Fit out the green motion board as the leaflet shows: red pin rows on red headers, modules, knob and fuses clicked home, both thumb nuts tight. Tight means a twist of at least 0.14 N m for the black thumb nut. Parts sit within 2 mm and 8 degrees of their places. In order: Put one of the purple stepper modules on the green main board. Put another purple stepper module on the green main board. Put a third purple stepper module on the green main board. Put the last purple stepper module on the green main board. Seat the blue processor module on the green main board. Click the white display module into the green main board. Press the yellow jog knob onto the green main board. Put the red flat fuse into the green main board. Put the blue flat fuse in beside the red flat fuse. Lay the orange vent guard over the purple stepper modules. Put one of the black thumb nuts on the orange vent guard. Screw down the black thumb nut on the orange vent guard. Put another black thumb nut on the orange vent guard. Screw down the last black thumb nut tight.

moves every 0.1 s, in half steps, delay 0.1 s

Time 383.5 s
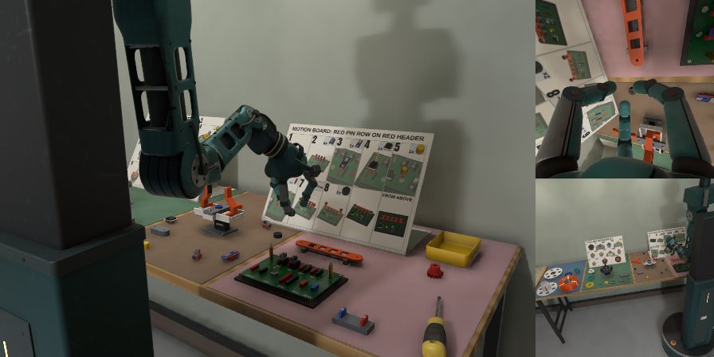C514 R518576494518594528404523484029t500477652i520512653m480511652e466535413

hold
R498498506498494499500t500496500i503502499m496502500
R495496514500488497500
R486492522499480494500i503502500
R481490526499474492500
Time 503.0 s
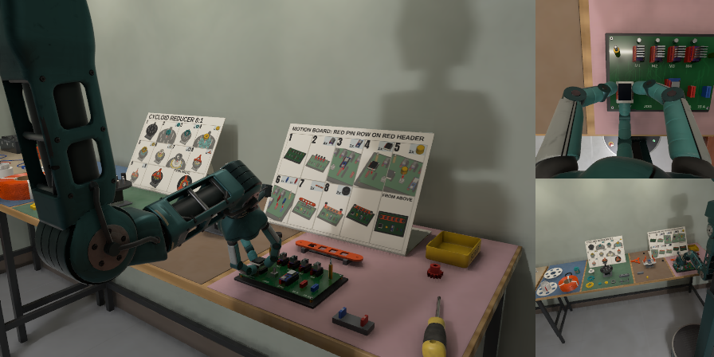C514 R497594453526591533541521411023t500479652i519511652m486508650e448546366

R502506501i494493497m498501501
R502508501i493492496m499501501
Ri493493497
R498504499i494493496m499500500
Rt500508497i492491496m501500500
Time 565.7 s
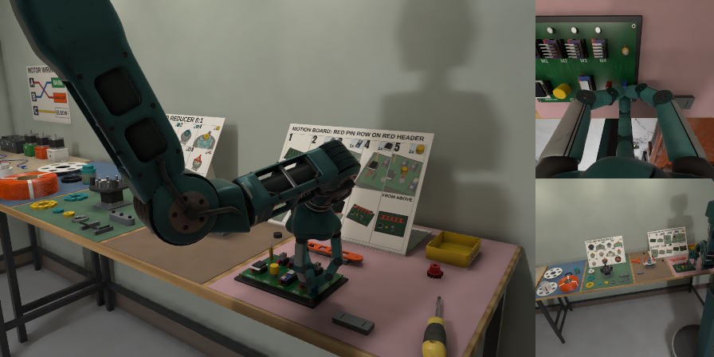C514 R523593432501600501537500407002t500491651i508505650m492505651e474539381

R502506501
R502502501t500510495i487493492m513493492
R502502501t500503499i495497498m504497498
Rt500499500i501500500m499500500
Rm499501500
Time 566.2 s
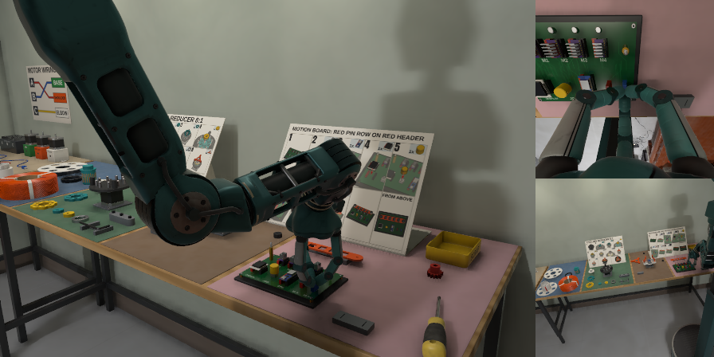C514 R523592432500600500537500407004t500490652i509505651m491505651e474539381

Rt500499499i501501499m499501499
Rt500498500i502501500m498501500
Rt500497500i503501500m498501500
Rm498501500
Ri501500500
Rt500499500
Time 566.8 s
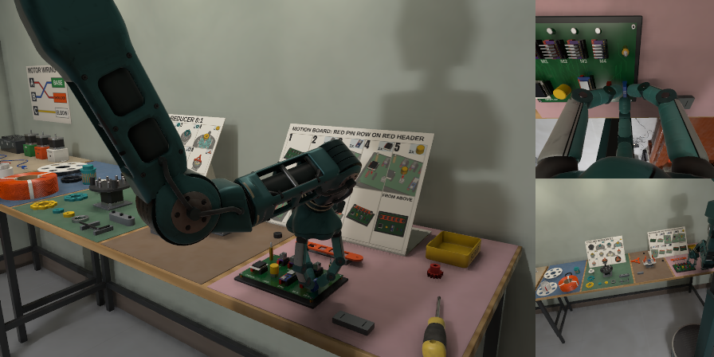C514 R524593432500600500537500407011t500487651i512507651m488507651e474539381

R500496500t500498501i501501501m498501501
R499484502t500497501i502501501
R499470502t500495501i504503501m496502501
R499458502502500497500t500490500i509505501m491505501
R498452503506500492500t500486500i513507501m487507501
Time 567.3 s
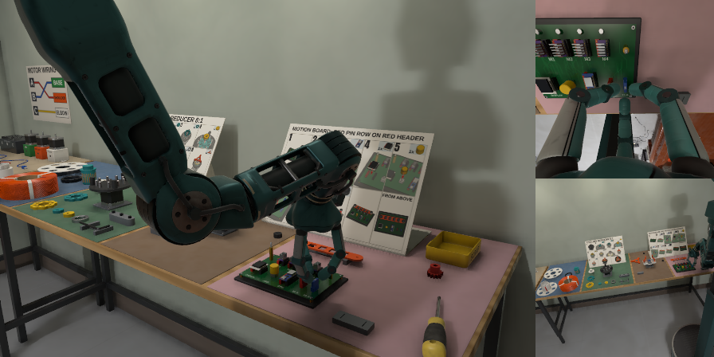C514 R524588432501600500537500407018t500482652i515509652m485509652e474539381

R494454511514500485500t500483500i515509500m485509500
R494460515521498478500t500487500i512507500m488507500
R492468517524498475500
R494476515522500477500
R496484512517500480500
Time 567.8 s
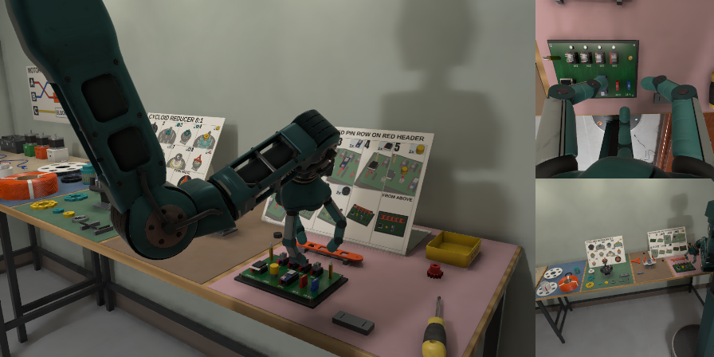C514 R523577436518597517538509408057t500463652i532518652m468518652e467542377

R500492507511500488500
R499498504506500495500
hold
R500500500
hold
R502500501t500502500i498499500m502499500
R504506508495500504500t500504500i496498500m504498500
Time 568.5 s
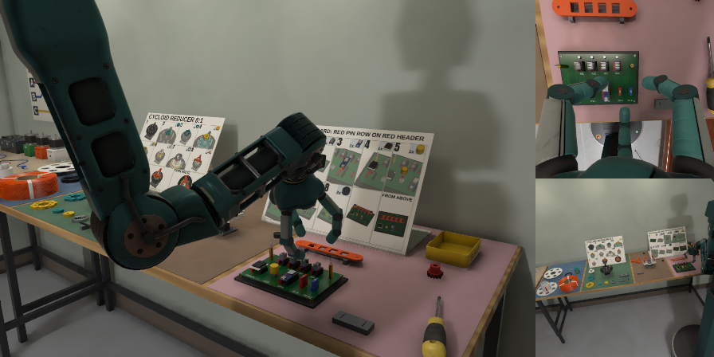C514 R522575438525594524539513409058t500463652i532519652m468519652e462544373

R506514515491500508500t500504500
R512524527485500516500t500504500i496498500m504498500
R518532536480500523500t500504500i496498500m504498500
R520534540476500525500t500504500i496498500m504498500
R519532539478500523500t500504500i496498500m504498500
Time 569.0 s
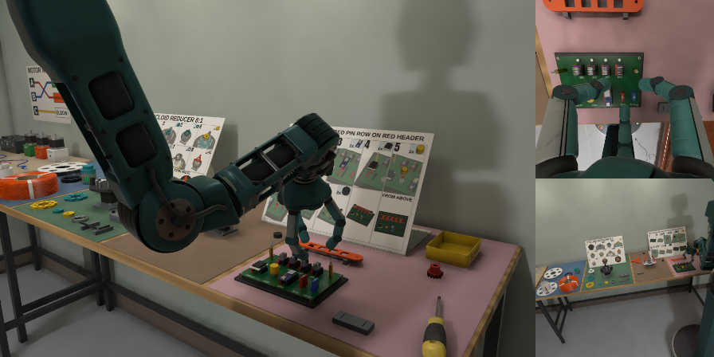C514 R525580443514598514538507408047t500468652i527516652m472516652e471540381

R513524530484500518500t500504500i496498500m504498500
R508516519490500513500t500504500i496498500m504498500
Rt500504500i496498500m504498500
Rt500504500i496498500m504498500
Rt500504500i496498500m504498500
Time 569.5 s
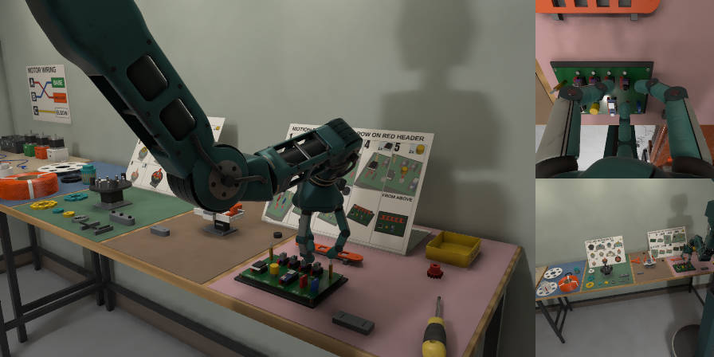C514 R527586449500600500538500407034t500475652i522513652m478513652e482532392

R500500500t500504500i496498500m504498500
Rt500504500i496498500m504498500
Rt500504500i496498500m504498500
Rt500504500i496498500m504498500
Rt500504500i496497500m504498500
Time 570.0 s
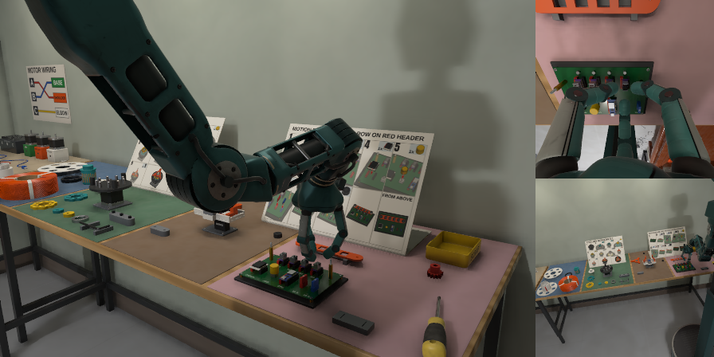C514 R527586449500600500538500407021t500481652i516509652m484510652e482532392

Rt500504500i496497500m504498500
Rt500504500i495497500m504498500
Rt500504500i495497500m504498500
Rt500504500i495497500m504498500
Rt500504500i495497500m504497500
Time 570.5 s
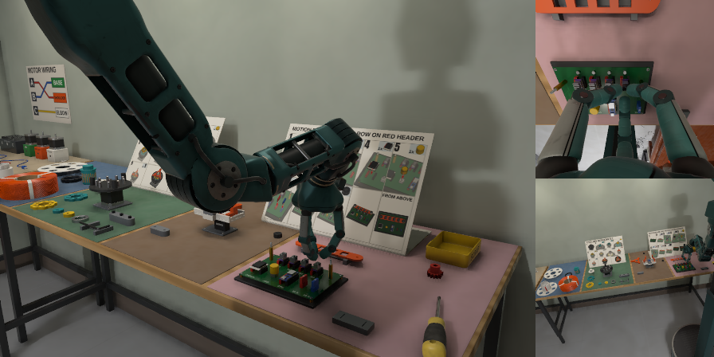C514 R527586449500600500538500407008t500487652i510506653m489506652e482532392

Rt500504501i495497500m504497500
Rt500504501m505497500
Rt500505500
Rt500505498i493496496m506497497
Rt500505497m507496496
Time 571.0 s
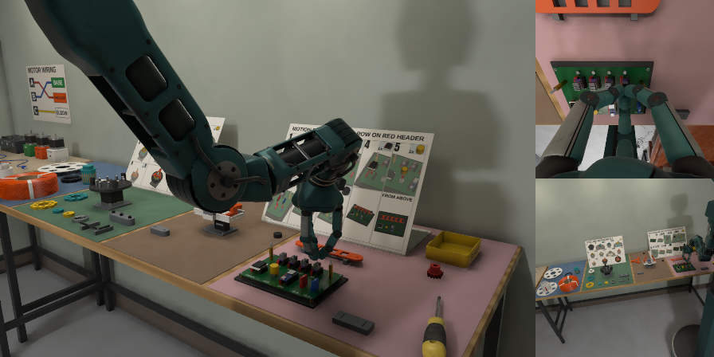C514 R527586449500600500538500407000t500492654i507504654m493504654e482532392

Ri494496496
Rt500506497i493496496m507496496
R500502500
R500510500
R500520500
R500522500
R500518500t500505497
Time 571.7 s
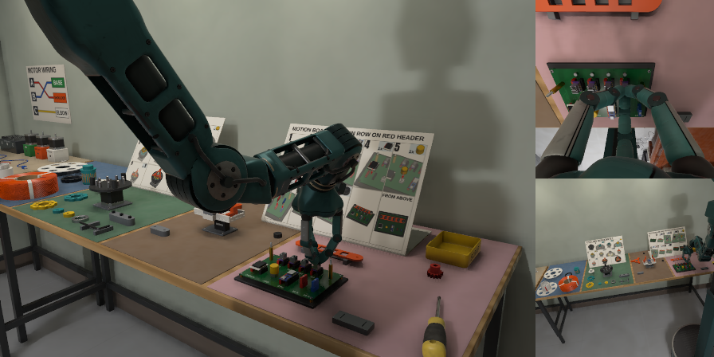C514 R527589449500600500538500407000t500492653i506504654m493504653e482532392

R500522500
R500526500m506496497
R500528500t500504498i494497497
hold
Rm506497497
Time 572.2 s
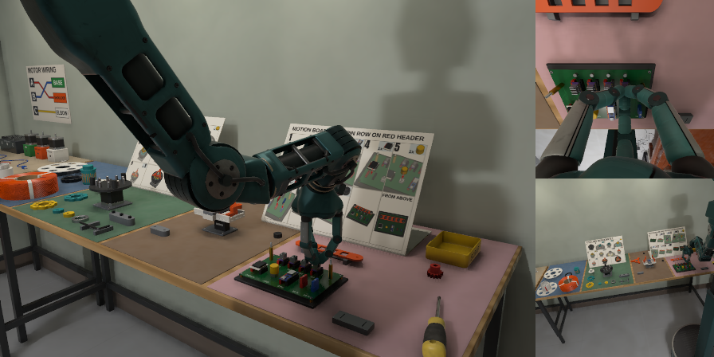C514 R527589449501600501538501407000t500492653i506503653m493504653e482532392

hold
R500524500
R500512500
R496502502
R487496510i495497497m505497497
R477492518t500503498i495497497
R473496520m505497497
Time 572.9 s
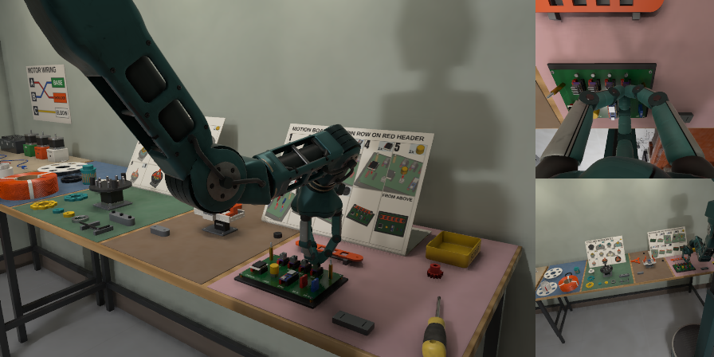C514 R526589450500600500538500407000t500492653i506504653m493504653e481533392

R477506518
R487514510
R498516503
R499520502i493496497
R499524502
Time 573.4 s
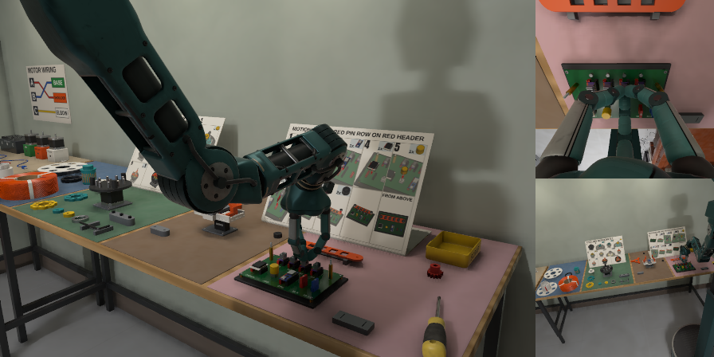C514 R522589453500600500538500407000t500492652i507504653m493504652e479533393

R499524502
hold
Rt500508496i487492492m510494495
Rt500513493i481489488m516491491
Rt500514493i480488487m518490490
R499522502
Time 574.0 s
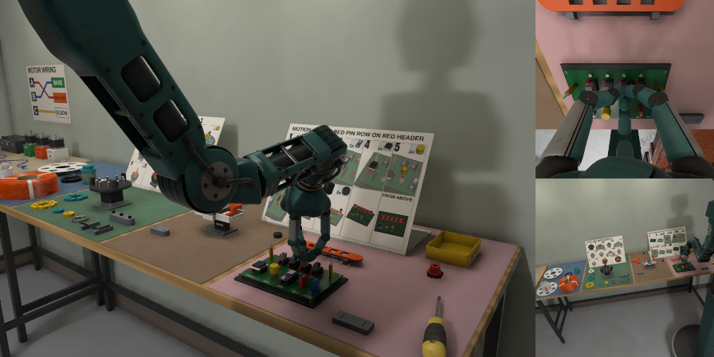C514 R522589453501600501537500407000t500493652i506504653m494503651e479533393

R500520500i479488487
hold
R500518500t500514492
R500508500t500515492i479488486m518490489
R500496500
R500484500t500509495i486492490m512493493
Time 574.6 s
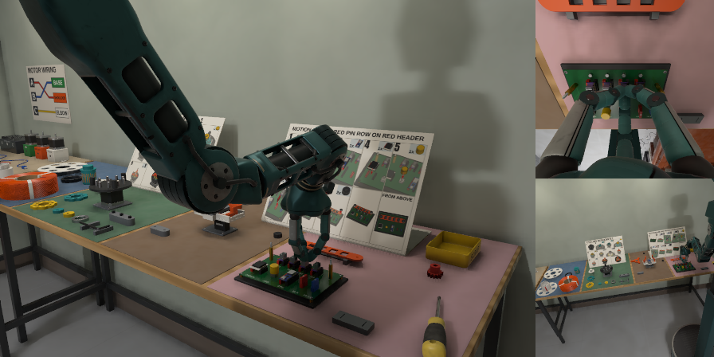C514 R522589453500600500538500407000t500493653i506503654m495503652e479533393

R500470500t500504497i494497495m504497497
R497468498502500497500t500493500i506503498m494504500
R497472498505500494500t500487500i511506499m488507500
R497476498510500490500t500483500i515509499m485509500
R498476499517500488500t500482500i517510500m483510500
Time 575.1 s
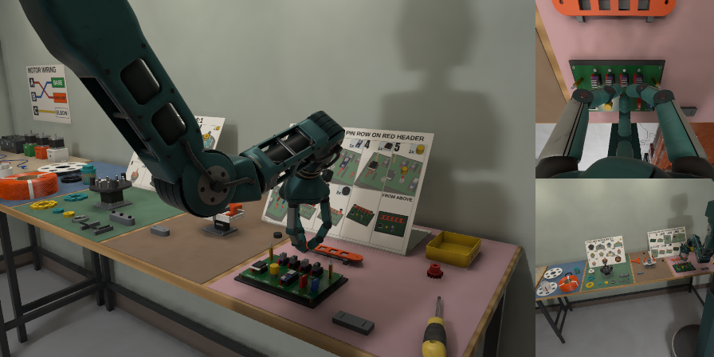C514 R522582453503600503538501407014t500484652i512507652m487507652e478534392

R496478495520500483500t500482500i517510500m483510500
R495478494522500481500
R494482495522500481500
R495486496519500484500
R497492498514500488500
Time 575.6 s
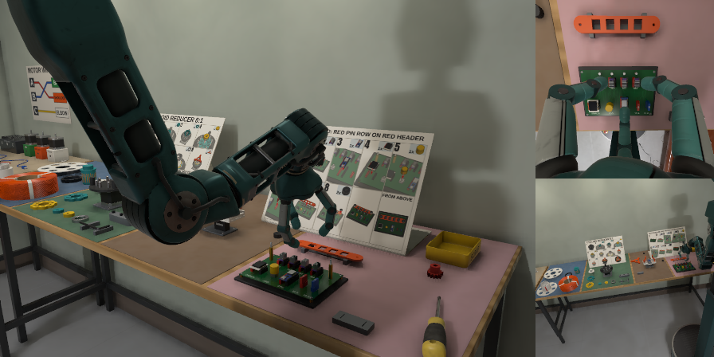C514 R521576453519596522539514409057t500463652i531518652m468518652e469540383

R500496500509500492500
hold
hold
hold
B504500500
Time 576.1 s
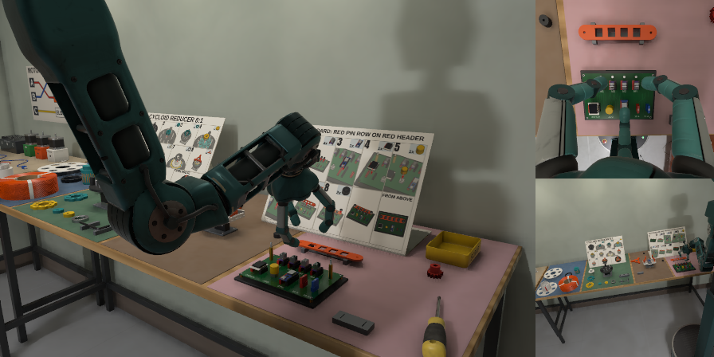C514 R521575453523593527540517410058t500463652i532518652m468519652e466542380

B516500500
B532500500
B545500500
B550500500
B549500501
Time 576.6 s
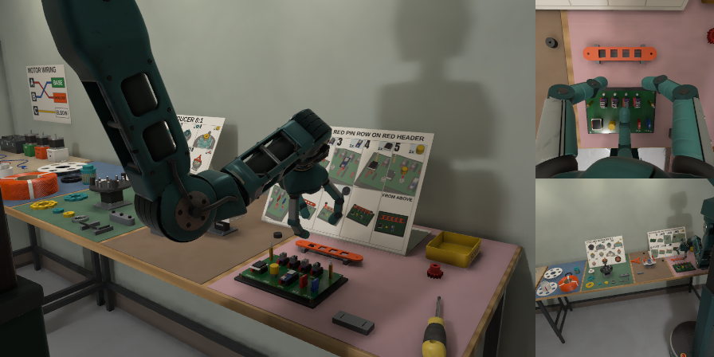C514 R529575465523593528540517410058t500463652i532518652m468519652e472542390

B541500501
B528500500
hold
hold
R495496494t500499500i501501500m499500500 B500500500
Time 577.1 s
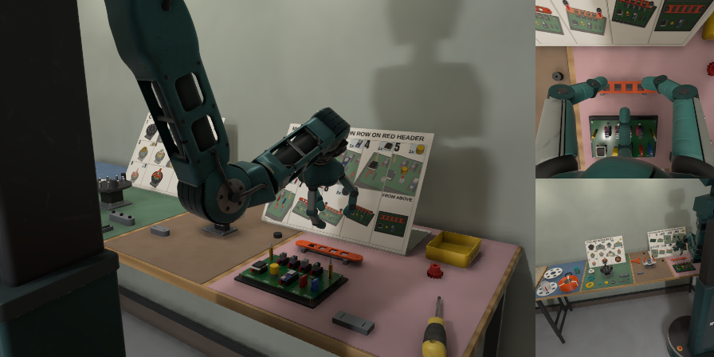C514 R538576479523594527540516410058t500463652i532518652m468519652e482542405

R493506492t500498500i502501500m498501500
R492522494
R489538492
R485546486
R488538489
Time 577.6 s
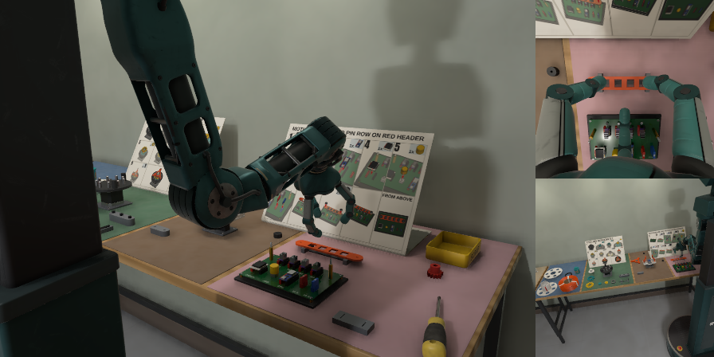C514 R535581476523593527540517410062t500461652i534519652m466520652e479543403

R495528496
R502516501
hold
hold
hold
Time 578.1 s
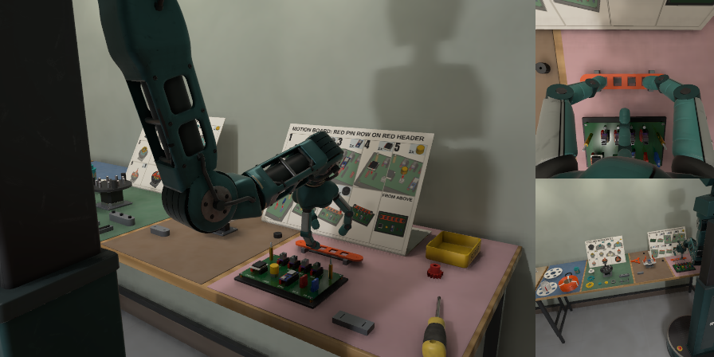C514 R534586475523593527540517410062t500461652i534519652m466520652e478543401

hold
hold
R500502503498500503500
R504504505495500506500
R510508510489500512500t500501500m501500500
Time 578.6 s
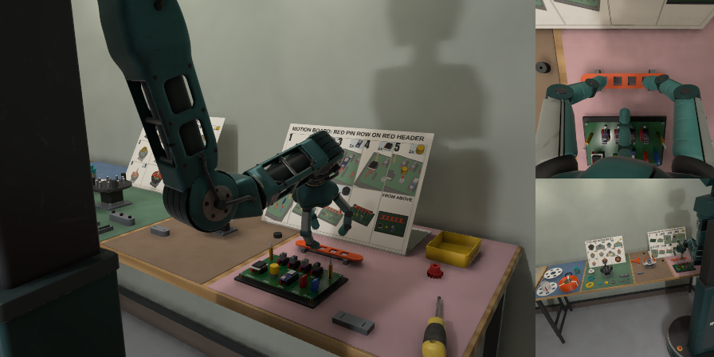C514 R534587476522594526539516409062t500461652i534519652m466520652e478543402

R512512514482500514500i499500500
R514512515478500519500t500504499i496498499m504498499
R514514515477500520500t500501500i499499500m501499500
R514514515478500519500t500503500i497498500m503499500
R512514514481500516500t500499501i501500501m499500501
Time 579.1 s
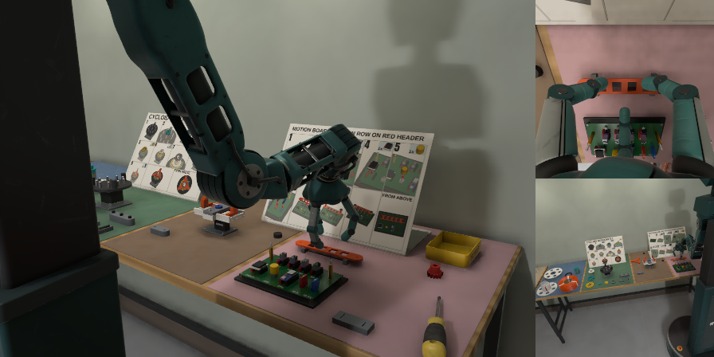C514 R537590479507599509538506408057t500463652i532518652m468518652e489538412

R508520509487500510500t500499500
R502528504
R500528500499500502500
R500522500
R502512501
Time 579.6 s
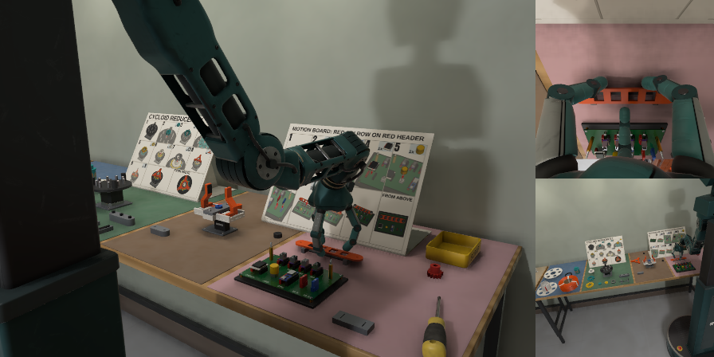C514 R538596480500600500537500407058t500462652i532518653m468519653e496533419

hold
R500500500
Rt500502500i497498500m502499500
Rt500505500i495497500m504497500
hold
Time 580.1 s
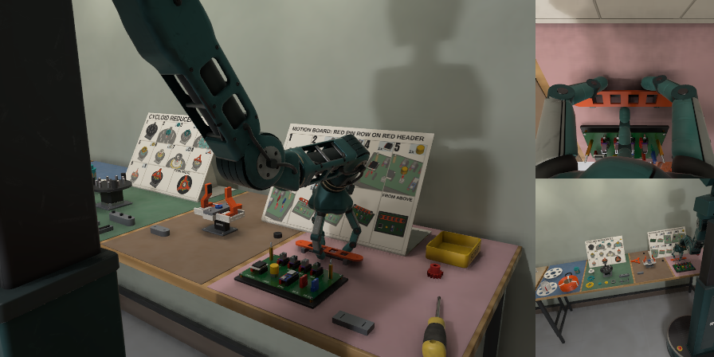C514 R538598480500600501537501407056t500463652i531518653m468518652e496533419

Rt500505500i495497500m504497500
Rt500505500i495497500m504497500
Rt500505500i495497500m504497500
Rt500505500i495497500m504497500
Rt500505500i499500500m500500499
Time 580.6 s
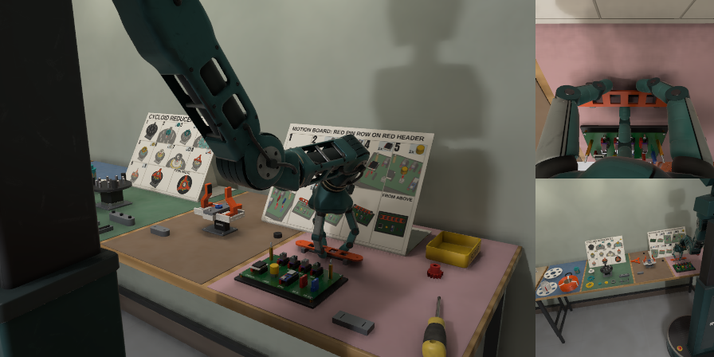C514 R538598480500600501537501407042t500471652i524514653m474515653e496533419

Rt500505500m500500499
Rt500505500
Rt500501499i496498498m504498499
Rt500503498i491495497m509495497
Rt500507497i488493495m514492495
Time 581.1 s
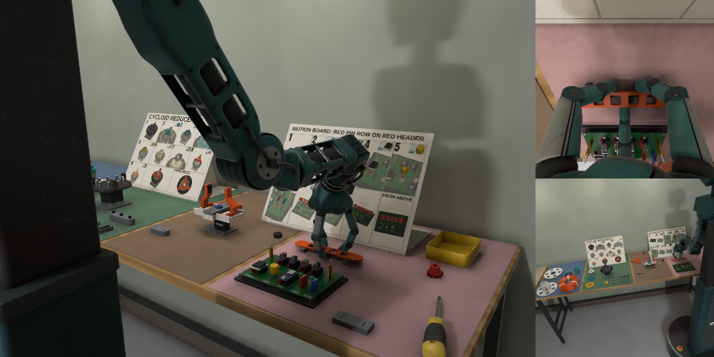C514 R538598480500600501537501407038t500475652i523513652m473516652e496533419

Rt500508497
Ri490494496
hold
Ri493496497
hold
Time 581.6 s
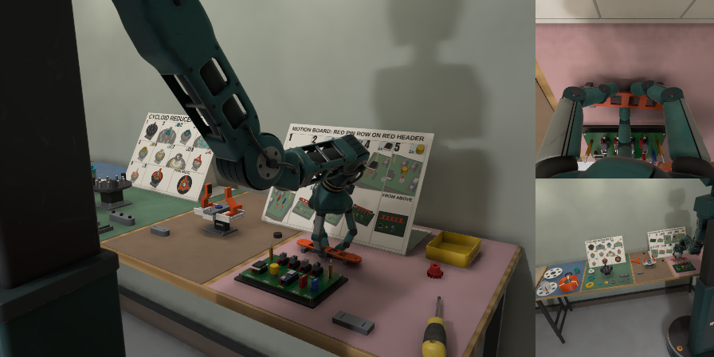C514 R538598480500600501537501407029t500481650i517510650m473515652e496533419

hold
R500492500
R500480500
R500468500
R498458499501500498500
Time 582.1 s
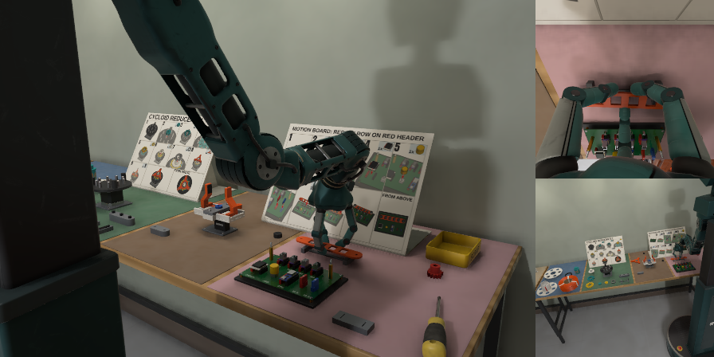C514 R538595480500600501537501407030t500480650i516509650m473516653e496533419

R490446490508500493500
R483440480514500488500
R476446472519500484500
R472456467522500481500
R472468467522500481500
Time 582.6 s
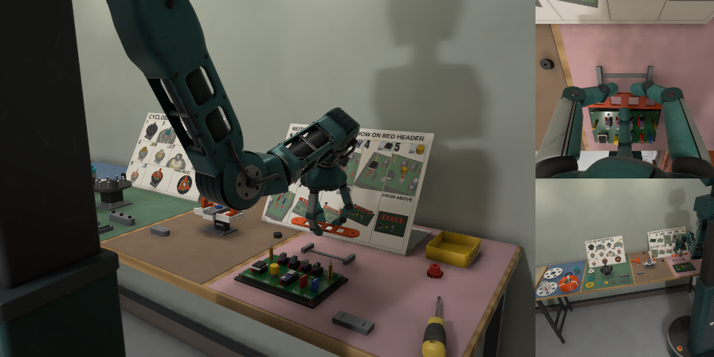C514 R535580476510599513538508408030t500480650i516509650m472516653e489538412

R476476472520500483500
R483486480515500486500
R490492487509500492500
R494496495
hold
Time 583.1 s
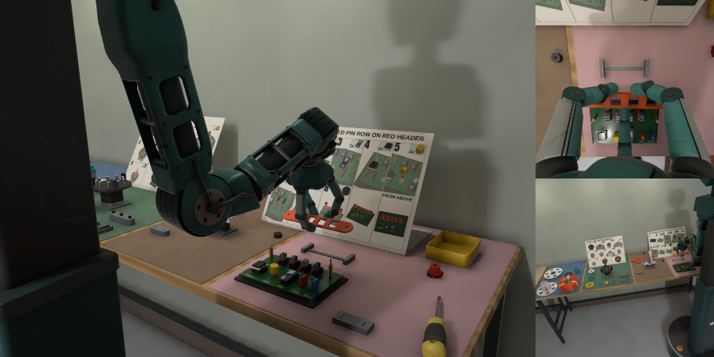C514 R530575470522594527539517410030t500480650i516509650m472516653e476544400

hold
hold
R496498495498500503500
R491498488492500507500
R484496478486498512500
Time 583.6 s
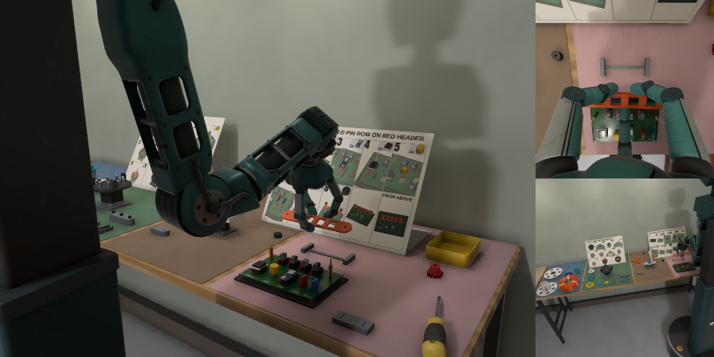C514 R530575470521595525539516409030t500480650i516509650m472516653e476544399

R476496472481498516500
R472500467478498519500
R469508464474498521500
R474522468476498519500
R481532476481498516500
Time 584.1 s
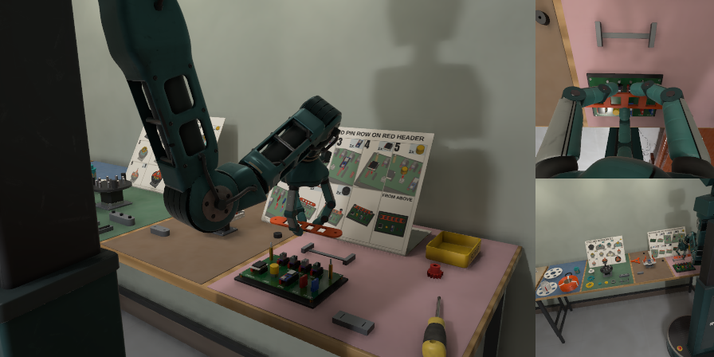C514 R523576461505600506539504408030t500480650i516509650m472516653e478543401

R490536487490498510500
R496534495
R498530499
R500522500
R500512500
